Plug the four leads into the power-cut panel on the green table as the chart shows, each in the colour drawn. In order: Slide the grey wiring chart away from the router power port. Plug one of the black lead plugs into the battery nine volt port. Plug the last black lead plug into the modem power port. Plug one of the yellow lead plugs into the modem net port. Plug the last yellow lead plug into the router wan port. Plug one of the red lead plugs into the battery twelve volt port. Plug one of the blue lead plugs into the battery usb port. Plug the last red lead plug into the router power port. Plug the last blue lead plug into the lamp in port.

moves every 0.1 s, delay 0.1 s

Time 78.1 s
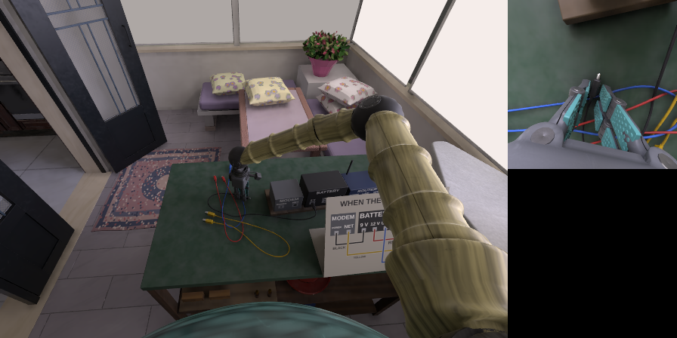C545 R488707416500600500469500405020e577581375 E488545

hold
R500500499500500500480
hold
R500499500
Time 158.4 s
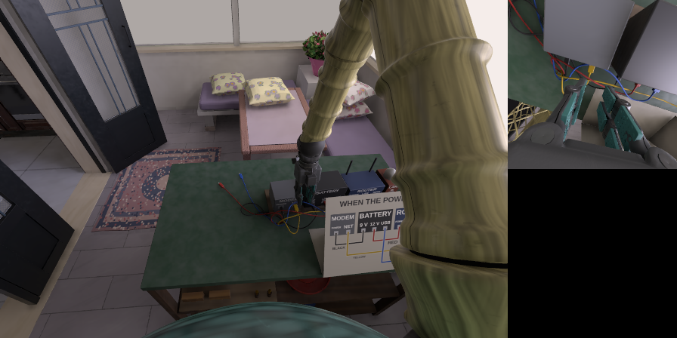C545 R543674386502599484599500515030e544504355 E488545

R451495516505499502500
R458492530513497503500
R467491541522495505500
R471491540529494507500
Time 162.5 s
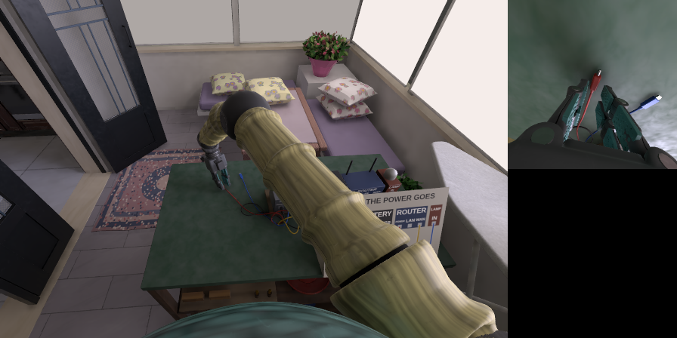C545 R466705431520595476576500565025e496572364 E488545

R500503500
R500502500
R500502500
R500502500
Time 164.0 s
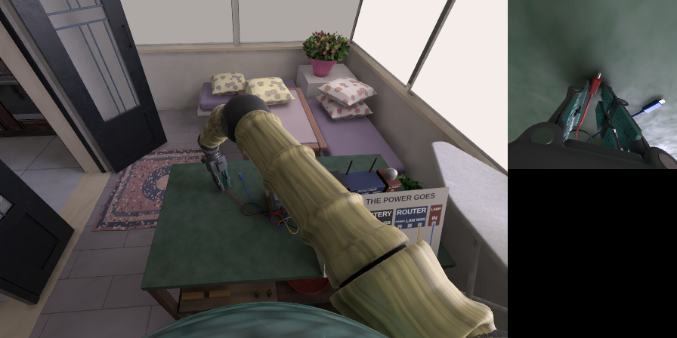C545 R466706431520595476576500565012e496574364 E488545

hold
hold
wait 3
R500499499500500500510
R500499499500500500508
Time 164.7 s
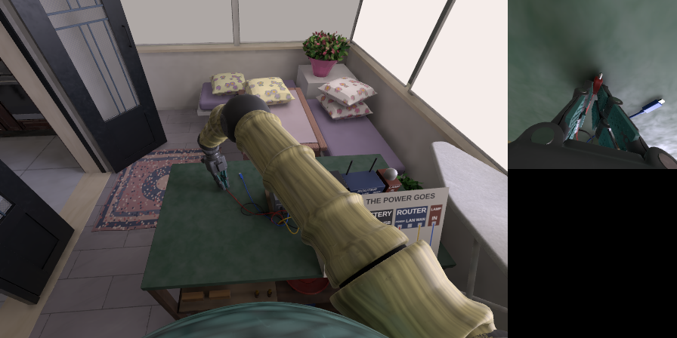C545 R466706431520595476576500565012e496573364 E488545

R500499500
hold
hold
hold
R500500500501500501500
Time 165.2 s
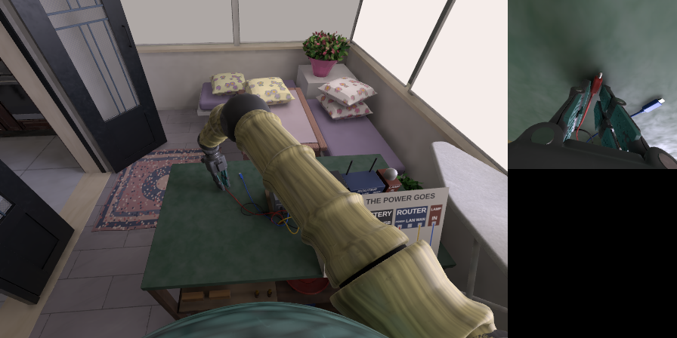C545 R466706431520595476576500565019e496573364 E488545

R498500502505500504500
R498500503509500507500
R499501501510500509500
R501502498510500510500
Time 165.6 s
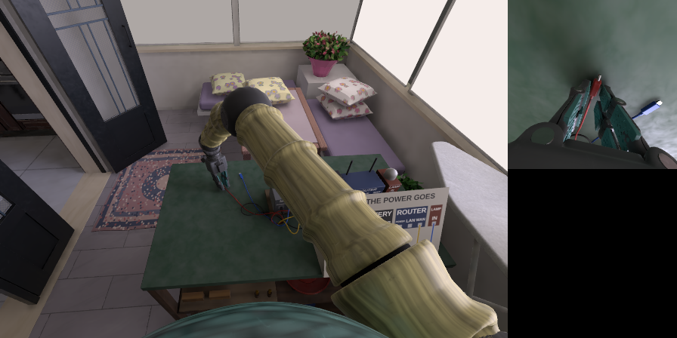C545 R465706432513598485576500565019e498565364 E488545

R502502498511500510500
R501502498510500508500
R500501498505500505500
R500501499
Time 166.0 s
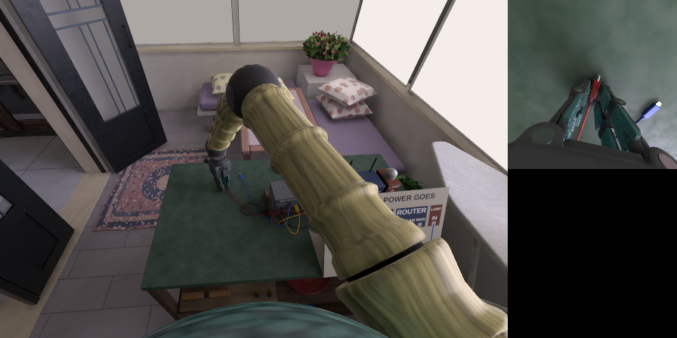C545 R465708432501600499576500565019e501557365 E488545

R500502500
R500503500
R500502500
R500499500500500500490
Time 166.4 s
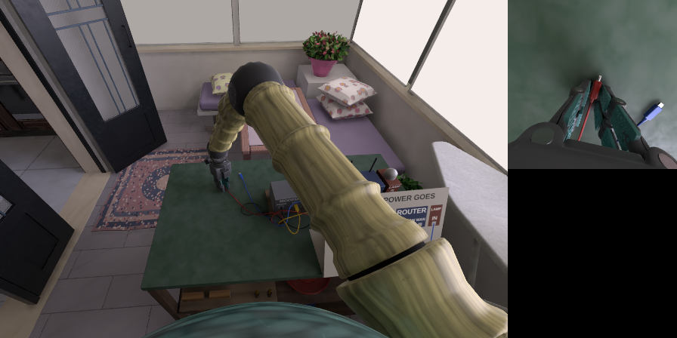C545 R466708432500600499576501565019e502557365 E488545

R500500500500500500490
R500500500500500500491
R500500499500500500494
R500500499500500500494
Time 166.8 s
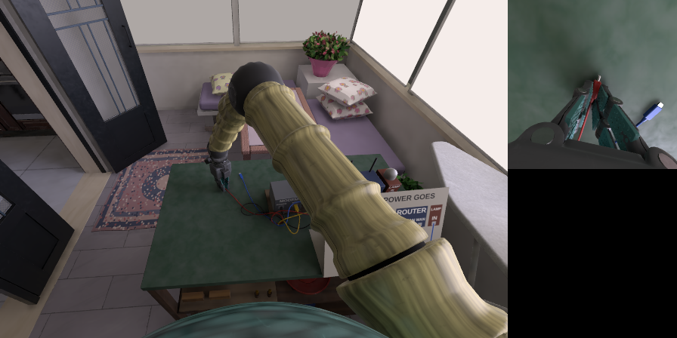C545 R466708431500600499576501565012e502557365 E488545

R500500500500500500494
hold
hold
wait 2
R500490499
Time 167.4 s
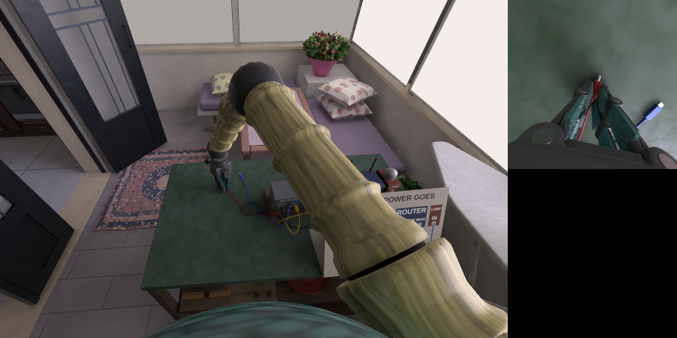C545 R466708431500600499576501565011e502557365 E488545

R501480498501500500500
R505470493503501501500
R509466487506502503500
R513466482513504507500
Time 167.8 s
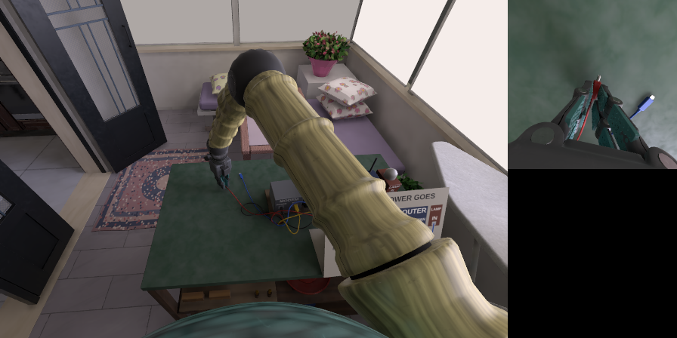C545 R467699429498600504577499564011e503542362 E488545

R516470477519505510500
R519476473521506512500
R521483471521507512500
R524489468519507512500
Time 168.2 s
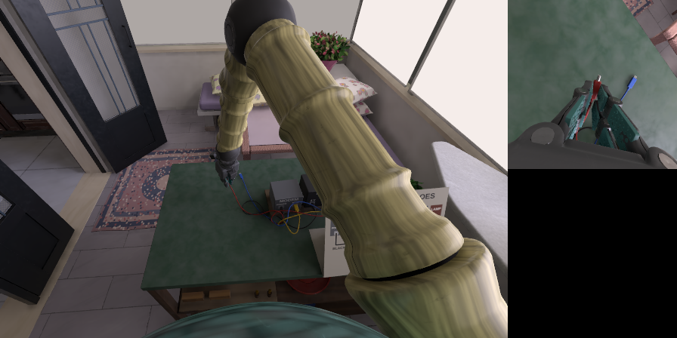C545 R475686419485593533583494556011e503522354 E488545

R530494461514508510500
R535497454508509508500
R538500451501510506500
R538502451496510504500
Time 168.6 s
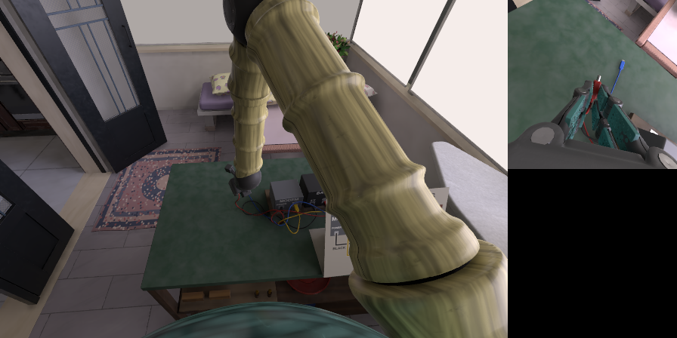C545 R489683401479583551590496544011e507516353 E488545

R538502451491510501500
R538501454485510498500
R538500462476509494500
R538498473470508491500
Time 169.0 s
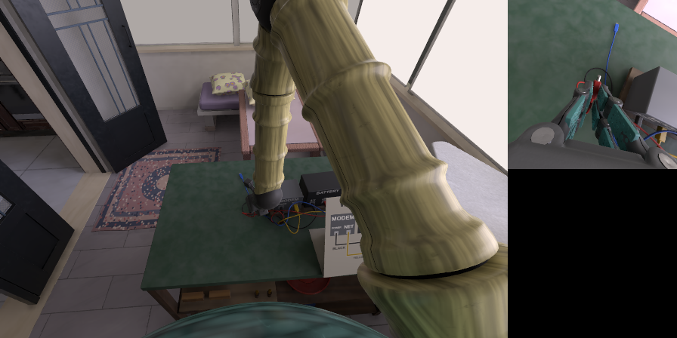C545 R505684380485591540596502529011e518510354 E488545

R539494487469507490500
R540490500471507490500
R545488512474506492500
R550488521480504494500
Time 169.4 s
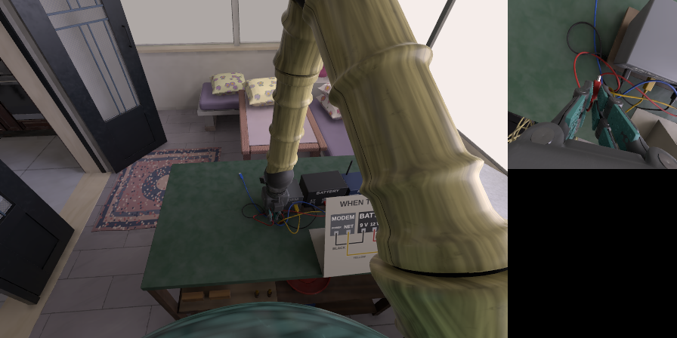C545 R522680375499600499598501518011e530505354 E488545

R551492521488502496500
R549496516494501498500
R545498511
R544499507499500499500
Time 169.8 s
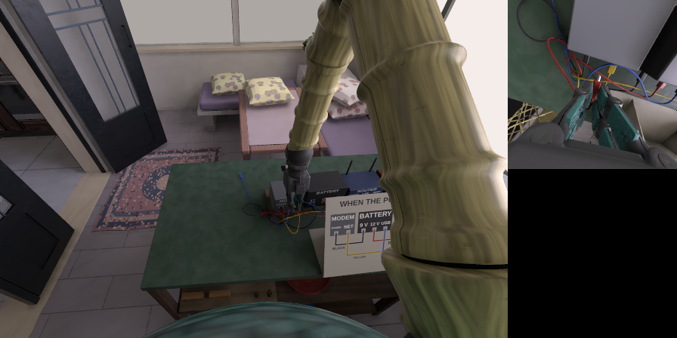C545 R544677382502598483599500515011e545506356 E488545

R543500506499500499500
R543500507
R543499507
R543499506
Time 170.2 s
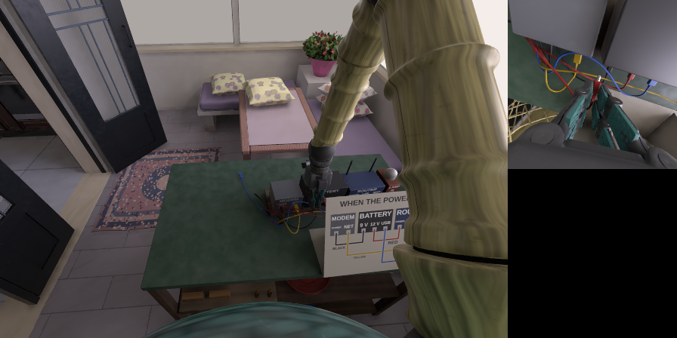C545 R561678384503598481599500515011e556507357 E488545

R544500507
R543501507501500500500
R543501506
R542501507500500499500
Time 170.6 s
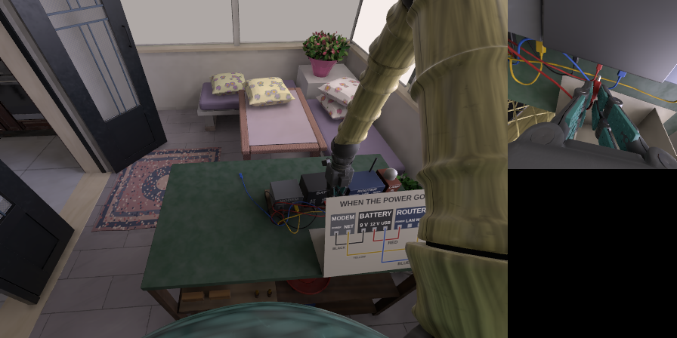C545 R582678388502598482599500515011e574509356 E488545

R542502507498500498500
R541505507
R537514506501500499500
R531523504505499500500
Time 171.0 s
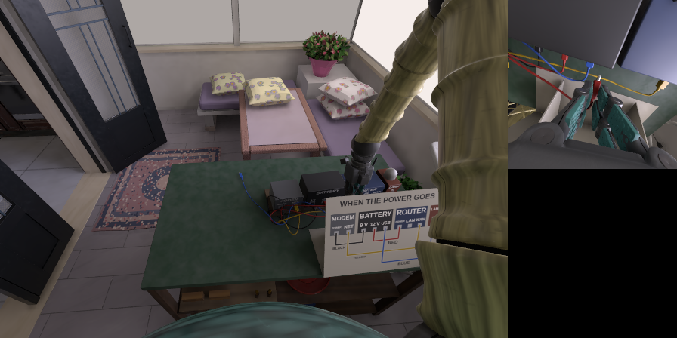C545 R599679390503598480599500514011e582512356 E488545

R521528502509499501500
R512528501511500502500
R506524500511500502500
R503518501509500501500
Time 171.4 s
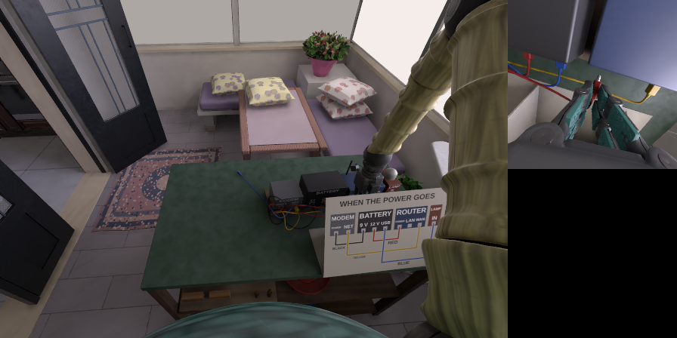C545 R609692392501600492599500515011e596522357 E488545

R500512501506500501500
R499507501
R499502500502499500500
R500500500
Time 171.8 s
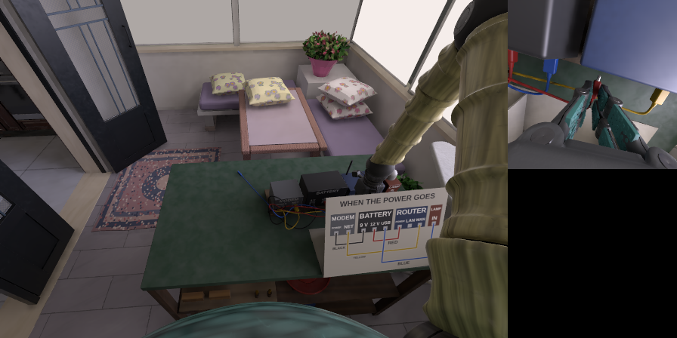C545 R610697392500600500599500515011e599524357 E488545

hold
hold
hold
R499500500
R499500502500501500500
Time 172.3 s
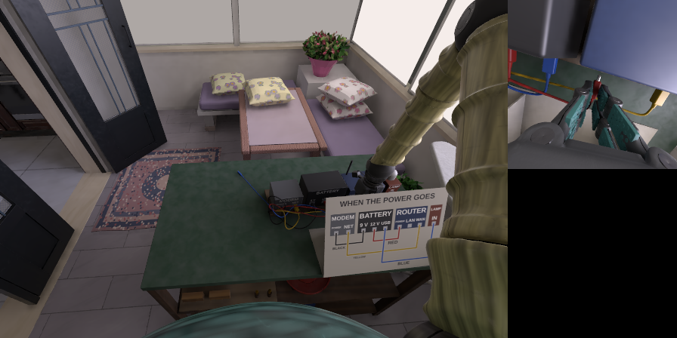C545 R610697392500600501599500515011e600525357 E488545

R499499504
R499499505
R499500504499500500500
R499500504
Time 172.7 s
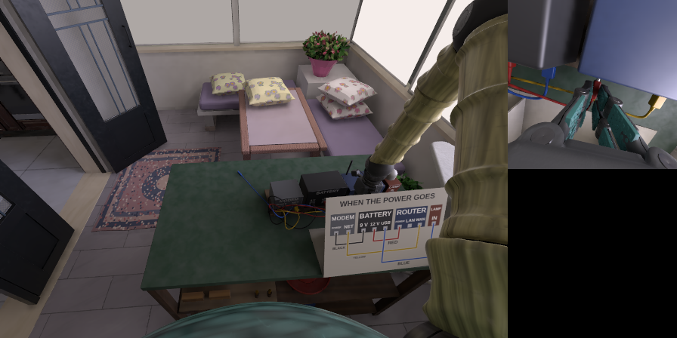C545 R610697394500600500599500514011e599525358 E488545

R499499504
R499499504
R498499505
R498499507501500500500
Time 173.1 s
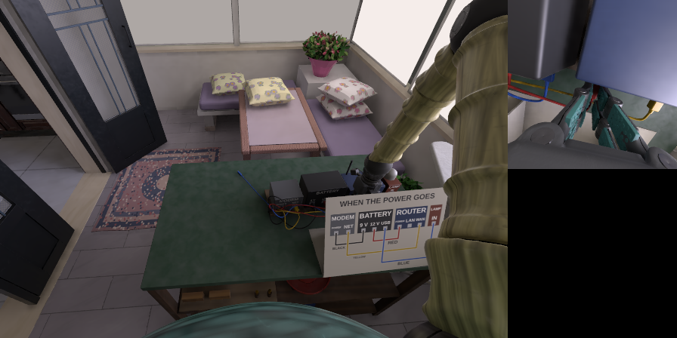C545 R609697396500600499599500514011e599526358 E488545

R500500500500500500500
R500501498
hold
R499501500500500500500
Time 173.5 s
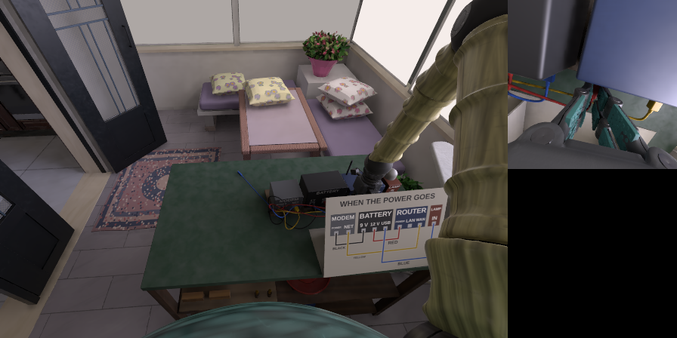C545 R609697395500600500599500514011e599525358 E488545

hold
hold
R500501499500500500500
R500501498
R500500496
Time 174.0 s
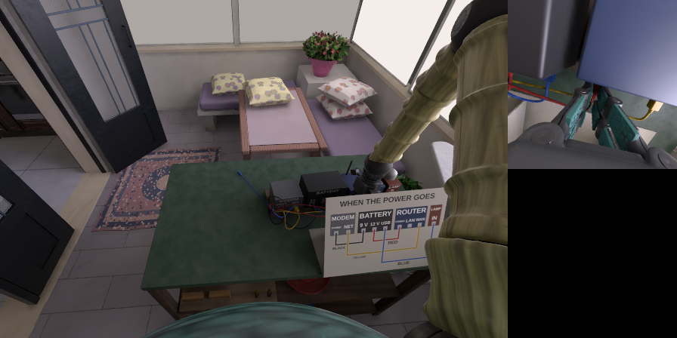C545 R610697395500600500599500514011e599525358 E488545

R500500494
R501499494
R501499495
R500499497
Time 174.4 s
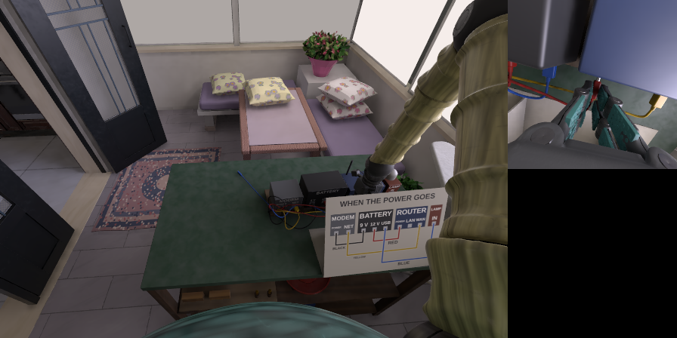C545 R610697393500600500599500514011e600525357 E488545

R500499498
hold
hold
hold
hold
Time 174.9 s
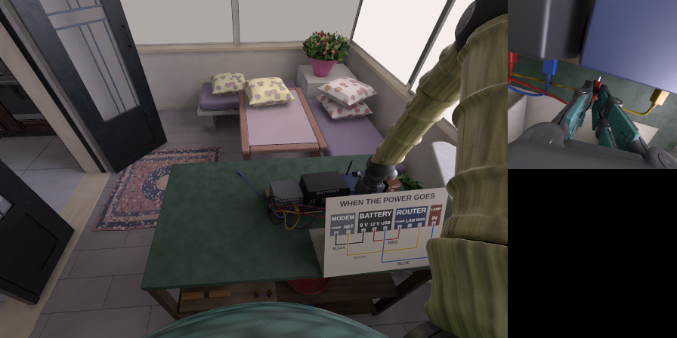C545 R610697392500600500599500514011e600524357 E488545

hold
R499500501
R499499503500499500500
R500499504
R500499504
R499499504
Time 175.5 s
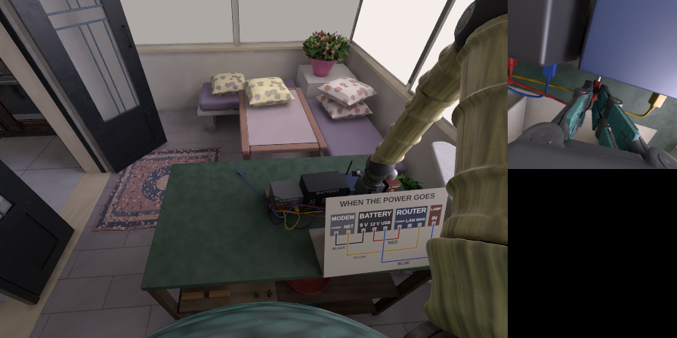C545 R610697394500600500599500515011e600525357 E488545

R498499504
R498500504
R499500505
R499499506501500500500
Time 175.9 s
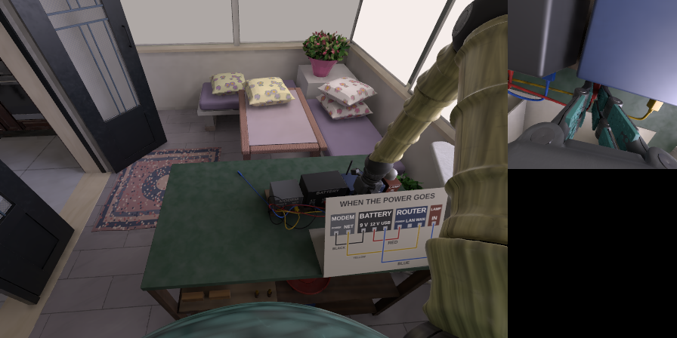C545 R610697395500600499599500515011e599525358 E488545

R499499506
R499499507
R499499508
R499499509
